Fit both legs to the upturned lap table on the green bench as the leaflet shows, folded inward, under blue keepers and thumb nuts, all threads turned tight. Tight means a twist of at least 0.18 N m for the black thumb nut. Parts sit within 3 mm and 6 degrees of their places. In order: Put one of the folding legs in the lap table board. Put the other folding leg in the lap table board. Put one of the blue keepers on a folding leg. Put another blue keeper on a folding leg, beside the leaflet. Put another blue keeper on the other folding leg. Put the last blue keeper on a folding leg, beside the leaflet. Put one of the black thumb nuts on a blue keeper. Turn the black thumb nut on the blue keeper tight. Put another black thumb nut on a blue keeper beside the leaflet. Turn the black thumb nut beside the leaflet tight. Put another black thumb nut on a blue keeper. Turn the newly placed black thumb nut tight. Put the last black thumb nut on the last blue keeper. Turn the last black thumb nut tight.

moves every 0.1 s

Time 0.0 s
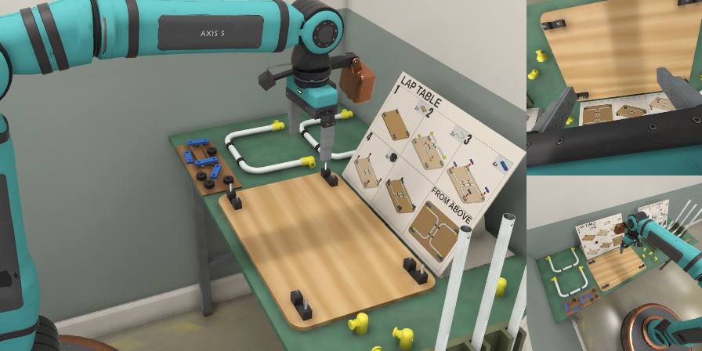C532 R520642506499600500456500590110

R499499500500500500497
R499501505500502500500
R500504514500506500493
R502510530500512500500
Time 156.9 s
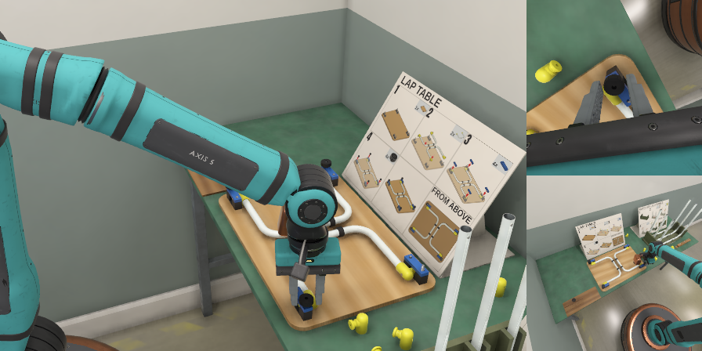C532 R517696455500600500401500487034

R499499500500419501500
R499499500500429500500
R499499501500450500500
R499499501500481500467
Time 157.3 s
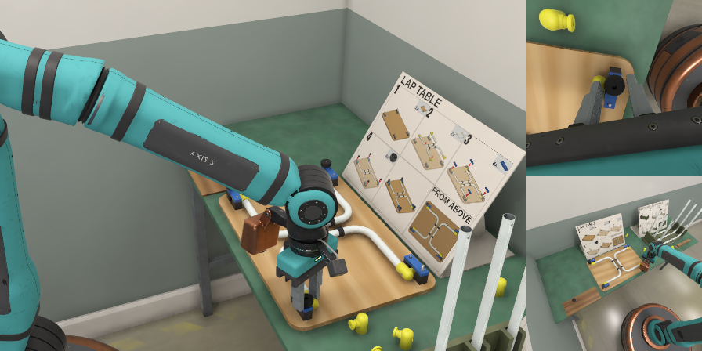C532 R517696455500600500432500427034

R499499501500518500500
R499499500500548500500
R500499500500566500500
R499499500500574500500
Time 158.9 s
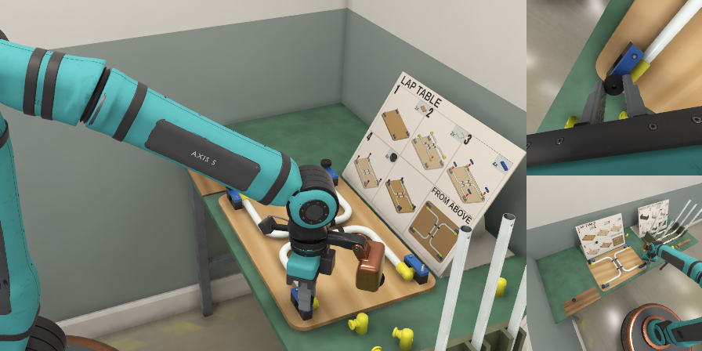C532 R517696455500600500542500591025

R498499501501578500500
R498499501500578500500
R498499502500578500500
R498499502500578500500
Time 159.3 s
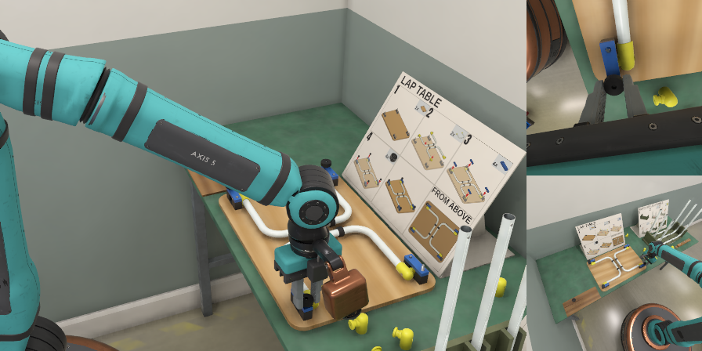C532 R517696455500600500594500533025

R499499502500578499500
R499499502501578499500
R499499502501578499500
R499499502501578499500
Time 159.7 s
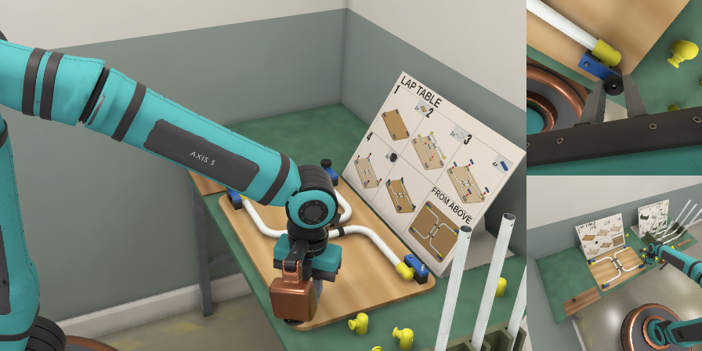C532 R517696455500600500589500455025

R500499502501578500500
R500499502501574500500
R500499502501555500500
R500499501501534500500
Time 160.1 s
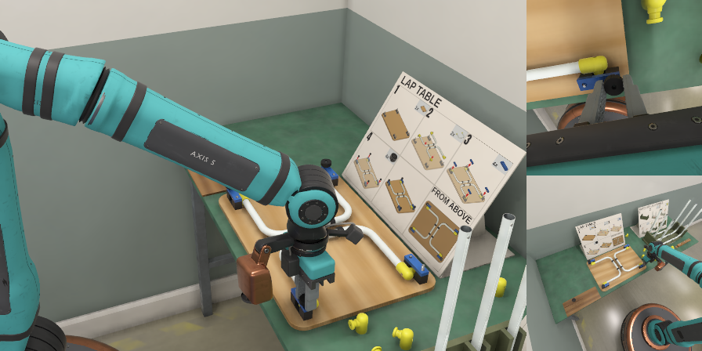C532 R517696455500600500539500408025

hold
hold
hold
R500499501500500499500
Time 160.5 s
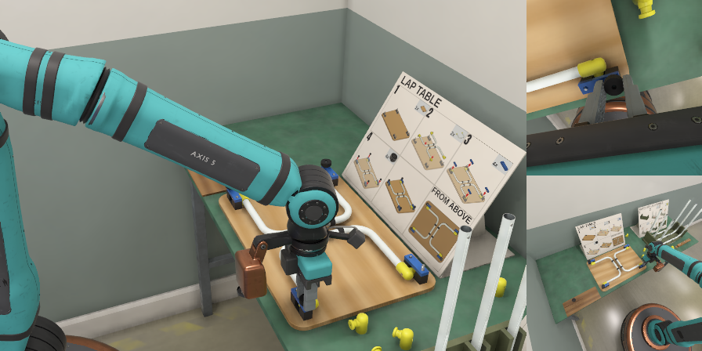C532 R517696455499600500530500405025

hold
hold
hold
R499499500500500500500
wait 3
R500499501500480500510
R500499501500460500509
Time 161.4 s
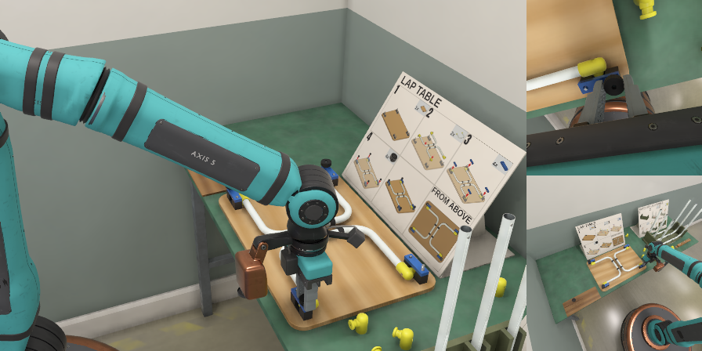C532 R517696455499600500537500407035

R500499501500441500500
R499499501500430500500
R499499500500424500500
R499499500500420500500
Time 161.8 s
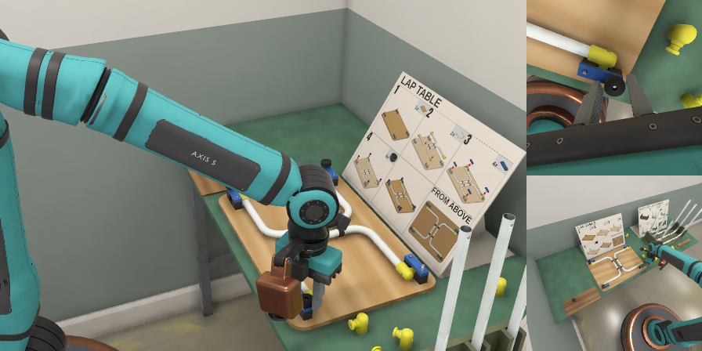C532 R517696455499600500588500452034

R499499500500419500500
R499499500500419499500
R499499500500419499500
R499498500500419499500
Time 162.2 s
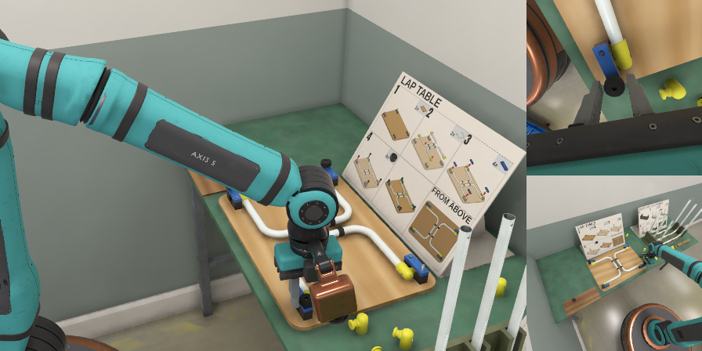C532 R517696455500600500594500533034

R499498500500419500500
R499498500500419500500
R499499500500418500500
R499499500500418500500
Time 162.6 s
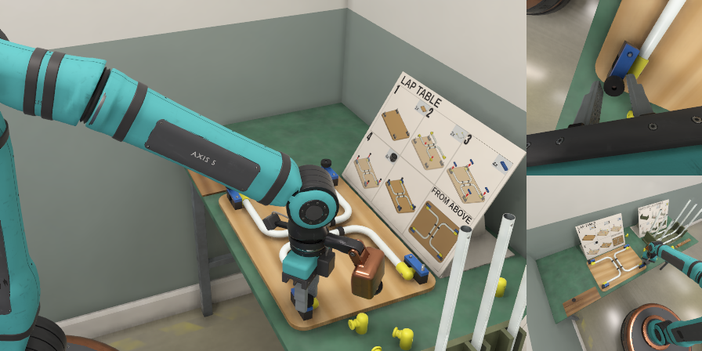C532 R517696455500600500538500592034

R499499500500418500500
R499499500500419500500
R499499500500419500500
R499499500500419500500
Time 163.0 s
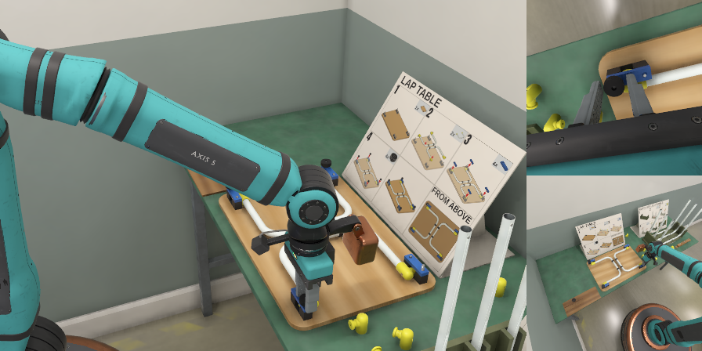C532 R517696455500600500457500590034

R499499500500419500500
R499499500500419500500
R499499500500419500500
R499498500500419500500
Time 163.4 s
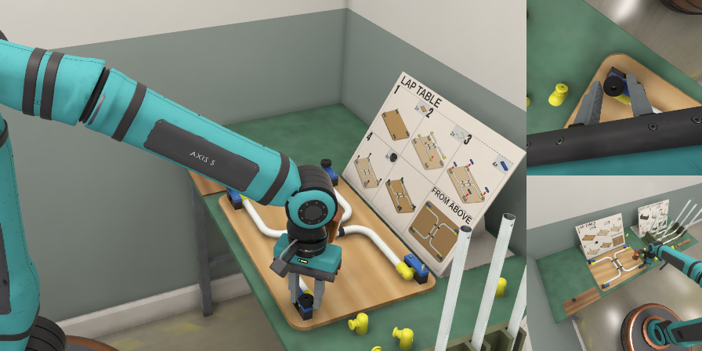C532 R517696455500600500404500529034

R499498500500419500500
R499499500500419501500
R499499500500418501500
R499499500499429501500
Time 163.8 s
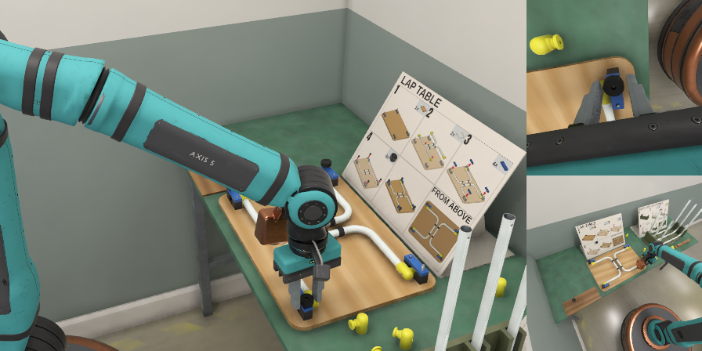C532 R517696455500600500414500448034

R499499500500449500500
R499499500500482500467
R499499500500519500500
R499499500500548500500
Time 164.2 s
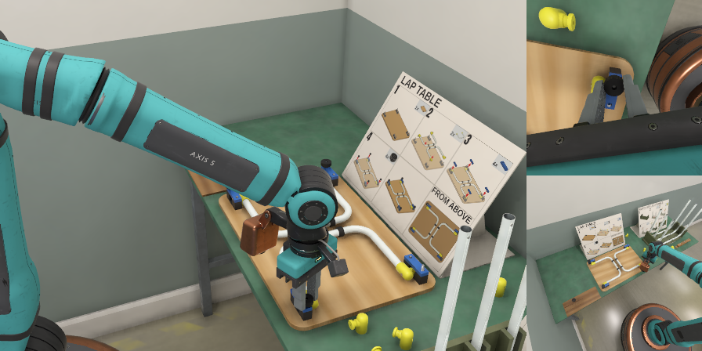C532 R517696455500600500426500433025

R499499500500566500500
R499499500500574500500
R499499500500577500500
R499499500500578500500
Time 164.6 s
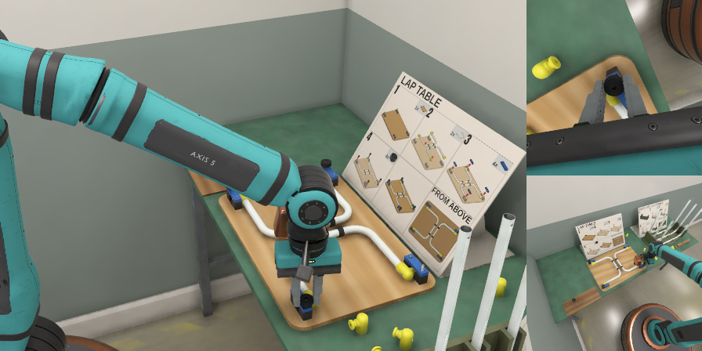C532 R517696455500600500400500500025

R499499500500578500500
R499499500500578500500
R499499500500578500500
R499499500500577499500
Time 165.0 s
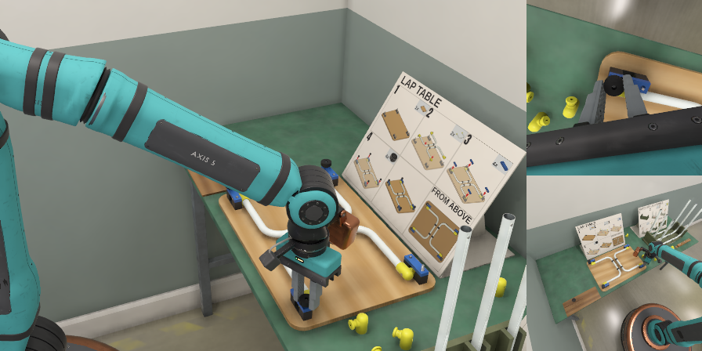C532 R517696455500600500431500572025

R499499500500577499500
R499499500500578499500
R499499501500578499500
R499499501500578499500
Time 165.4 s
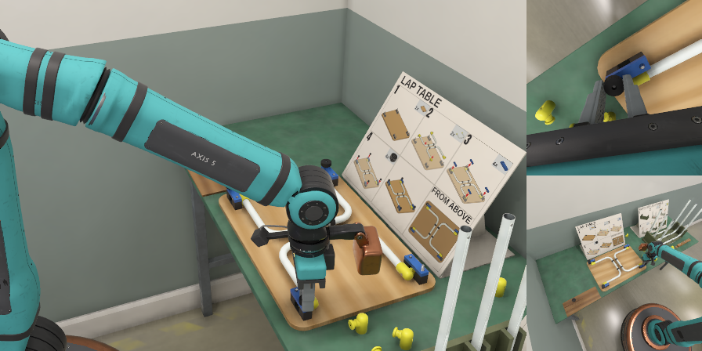C532 R517696455500600500503500600025

R499499501500578500500
R499499501500578500500
R499499501500578500500
R499499501500578500500
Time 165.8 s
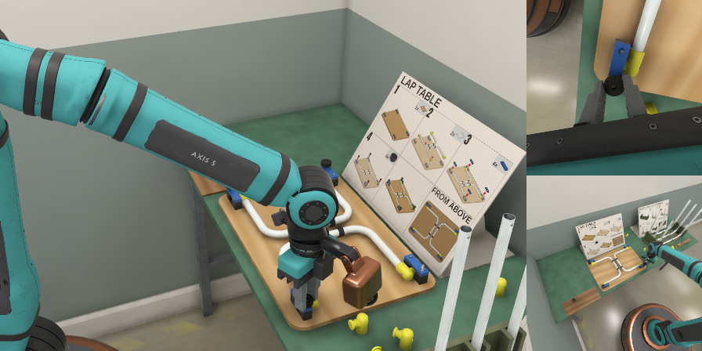C532 R517696455500600500574500567025

R499499501500578499500
R499499501500578499500
R499499501500578499500
R499499501501577499500
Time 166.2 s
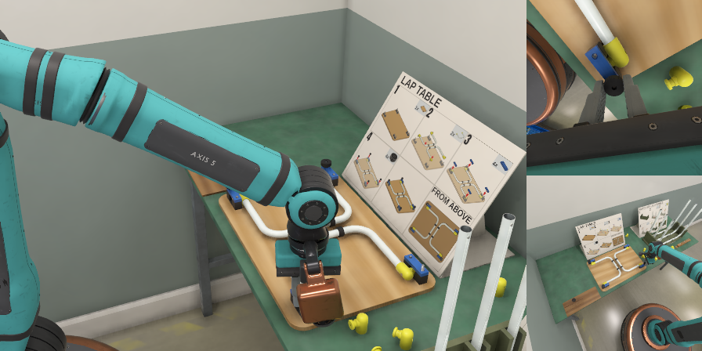C532 R517696455500600500600500493025

R499499501501577499500
R499499501501577499500
R499499501501578500500
R499499501501575500500
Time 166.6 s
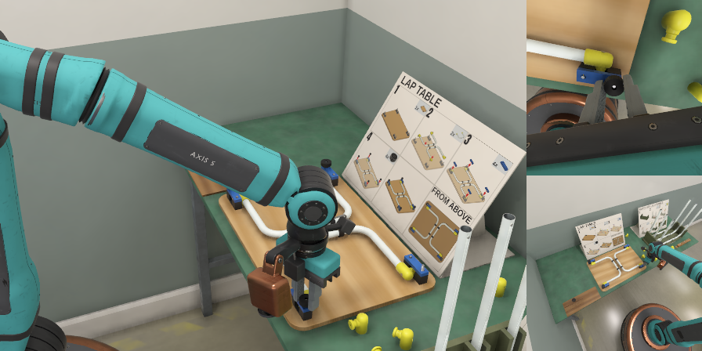C532 R517697455500600500565500424025

R499499501500556500500
R499499501500534500500
hold
hold
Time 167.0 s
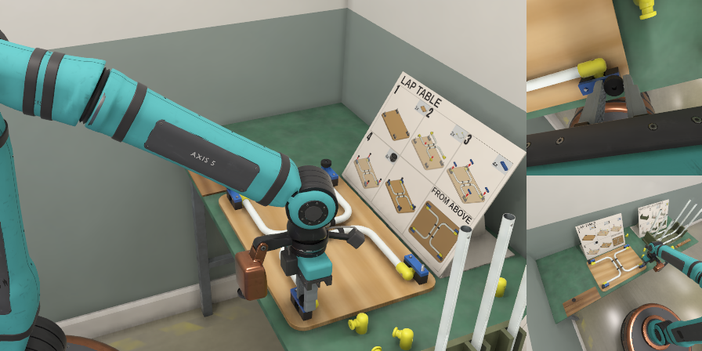C532 R517697455500600500531500405025

hold
hold
hold
R500499501500476500510
R500499501500453500508
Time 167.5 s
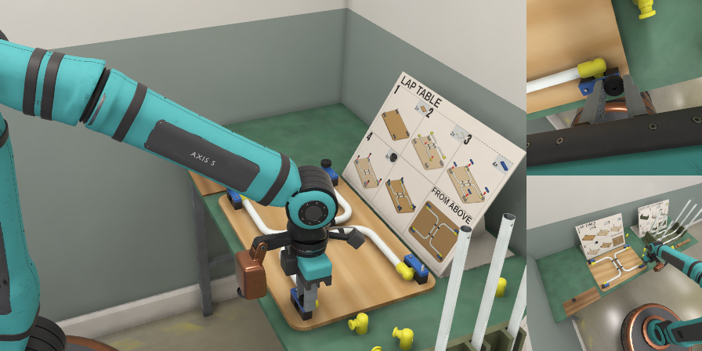C532 R517697455500600500533500406026

R500499501500432500500
R499498500500423500500
R499498500500420500500
R499498500500419500500
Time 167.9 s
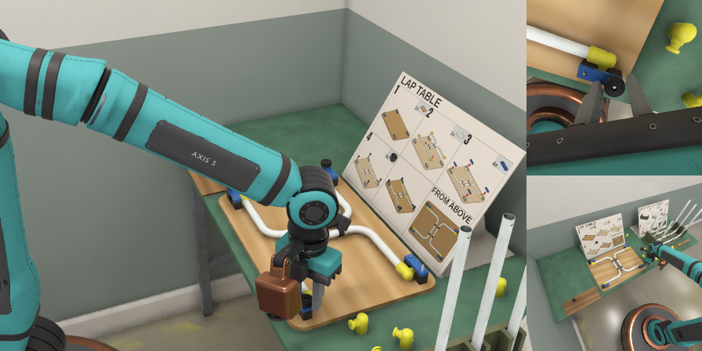C532 R517697455500600500587501451033

R499499500500419500500
R499499500500419499500
R499499500500419499500
R499499500500419499500
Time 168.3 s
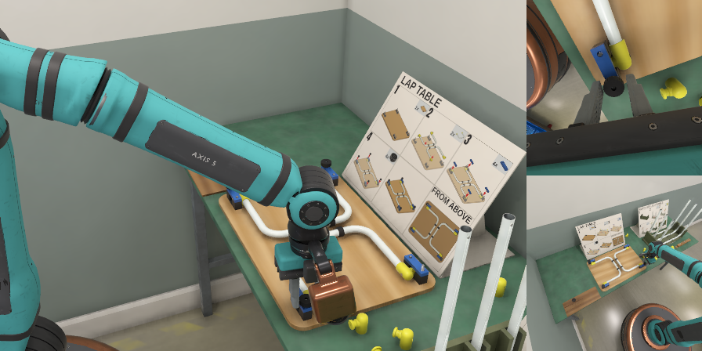C532 R517697455500600500595500532033

R499499500500419500500
R499499500500419500500
R499499500500419500500
R499498500500419499500
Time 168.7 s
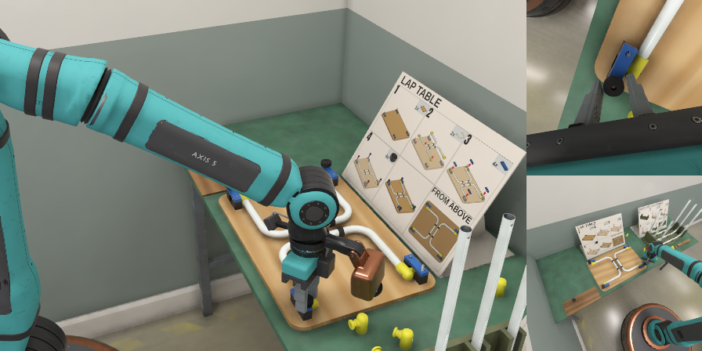C532 R517697455499600500540500591033

R499498500500419499500
R499498500500418500500
R499499500500418500500
R499499500500418500500
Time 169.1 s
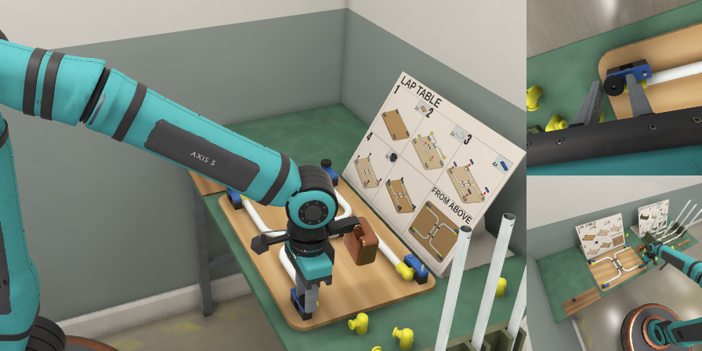C532 R517696455500600500459500591033

R499499500500419500500
R499499500500419500500
R499499500500419500500
R499499500500419500500
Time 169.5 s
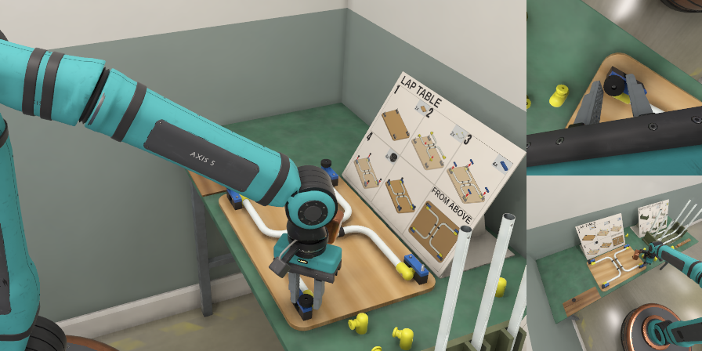C532 R517697455500600500405500531033

R499499500500419500500
R499499500499419500500
R499499500499420500500
R499499500499437501500
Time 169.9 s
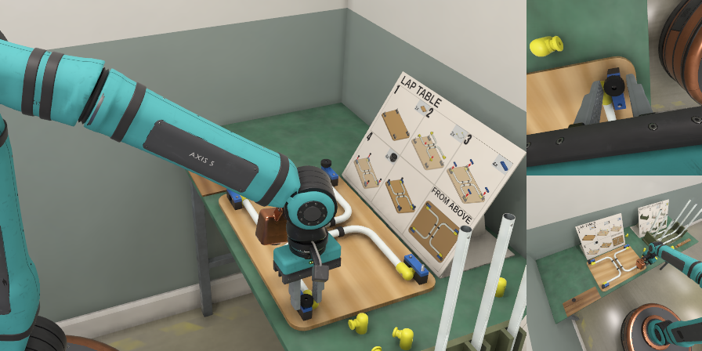C532 R517697455501600500413501450033

R499499500500460501467
R499499500500497501500
R499499500500531500500
R499499500500557500500
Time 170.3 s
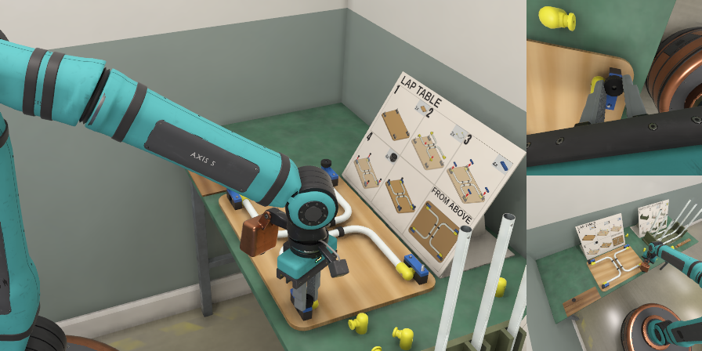C532 R517697455500600500427500431024

R499499500500571500500
R499499500500576500500
R499499500500577500500
R499499500500577500500
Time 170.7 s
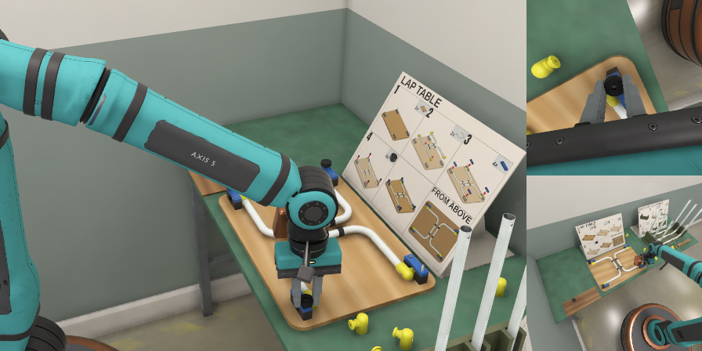C532 R517697455500600500400500498024

R499499500500578499500
R499499500500578499500
R499499500500578499500
R499499500500578499500
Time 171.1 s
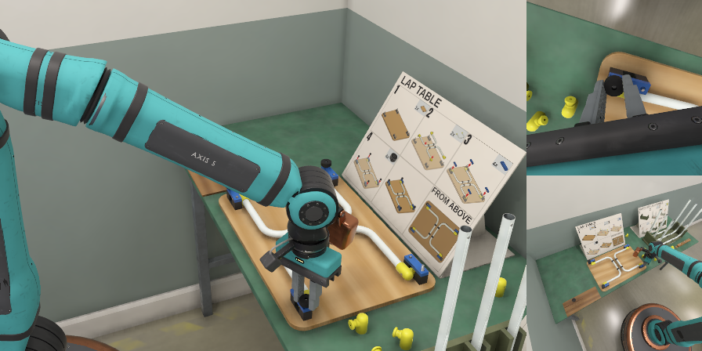C532 R517697455500600500429500570024

R499499500500578499500
R499499500500578499500
R499499500500578499500
R499499500500578499500
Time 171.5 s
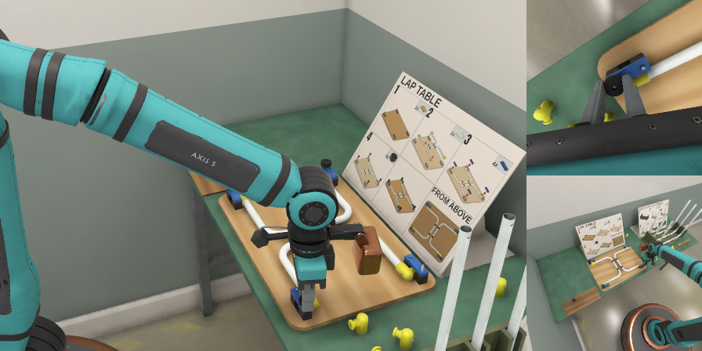C532 R517697455500600500501500600024

R499499500500578500500
R499499500500578500500
R499499501500578500500
R499499501500578500500
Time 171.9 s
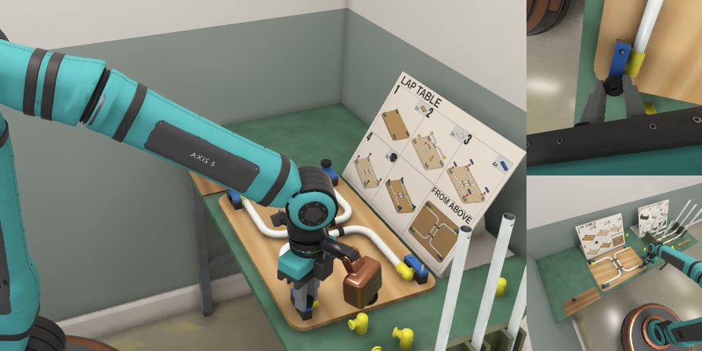C532 R517697455500600500573500568024

R499499501500578500500
R499499501500577500500
R499499501500577500500
R499499501500578500500
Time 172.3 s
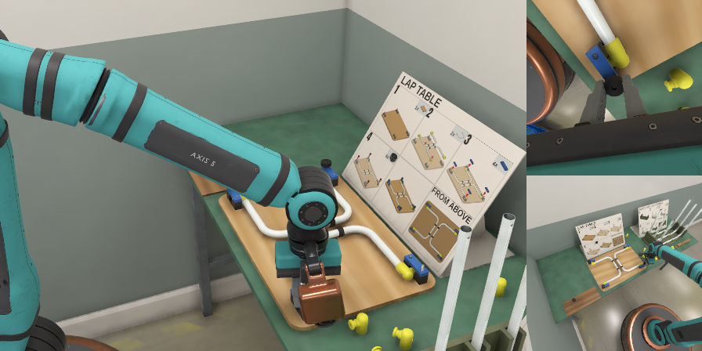C532 R517697455500600500600500496024

R499499501500578500500
R499499501500578500500
R499499501501578500500
R499499501501568500500
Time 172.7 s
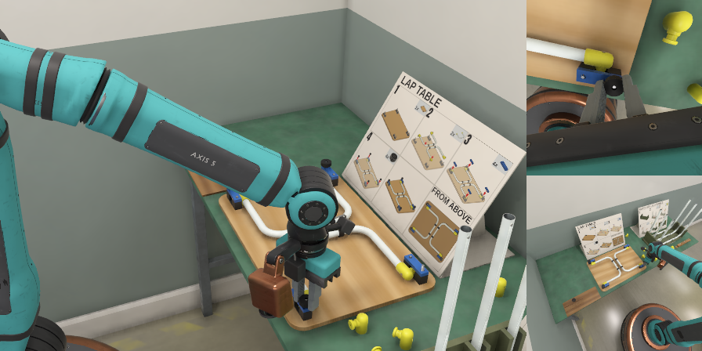C532 R517697455500600500566500425024

R499498501501547499500
hold
hold
hold
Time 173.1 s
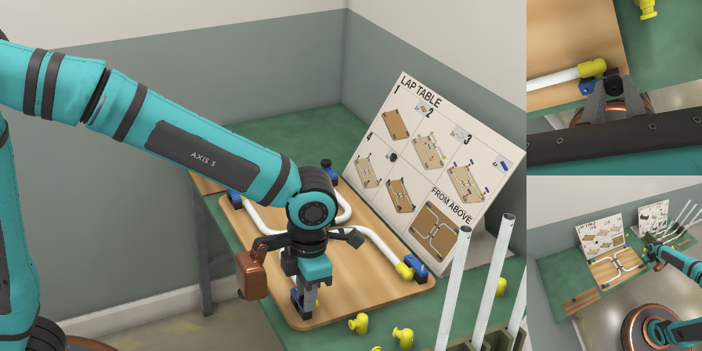C532 R517697455500600500532500405024

R499498500500501500500
hold
hold
hold
R499498501500477500510
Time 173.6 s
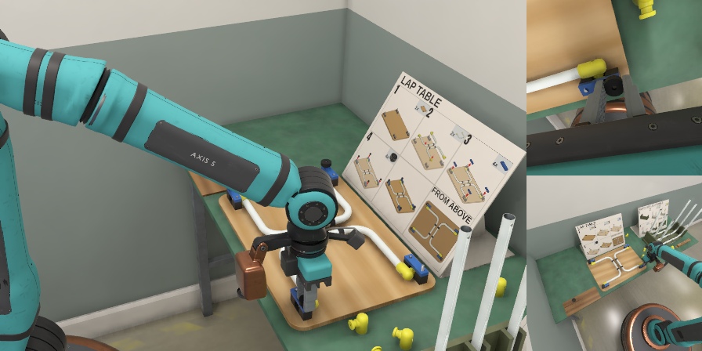C532 R517697455500600500531500405025

R499498501500453500500
R500499501500432500500
R500499500500423500500
R500499500500420500500
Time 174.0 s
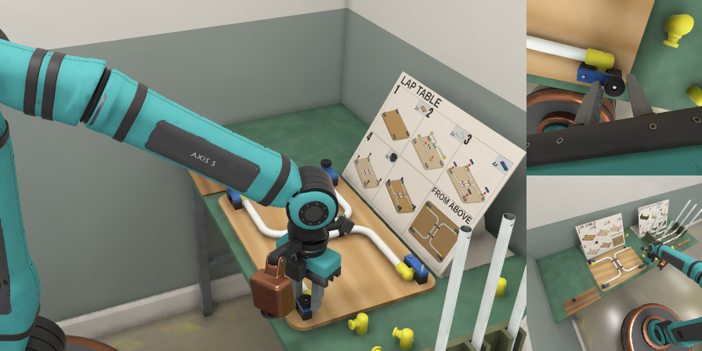C532 R517697455500600500582501442034

R499499500500419500500
R499499500500419500500
R499499500500419499500
R499499500500419499500
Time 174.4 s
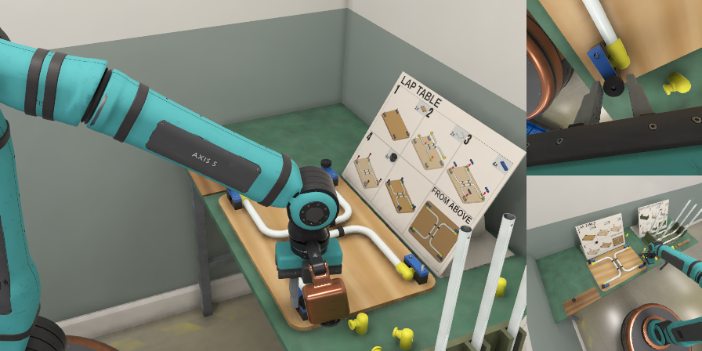C532 R517697455499600500598501522034

R499498500500419499500
R499498500499419499500
R499499500499419500500
R499499500500419500500
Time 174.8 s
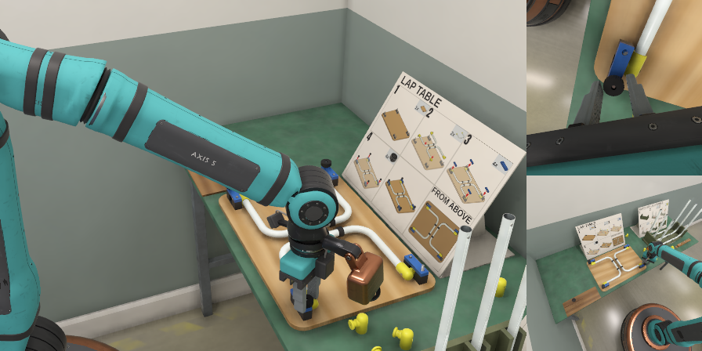C532 R517697455500600500550500587034

R499499500500419500500
R499499500500419500500
R499498500500419500500
R499498500500418500500
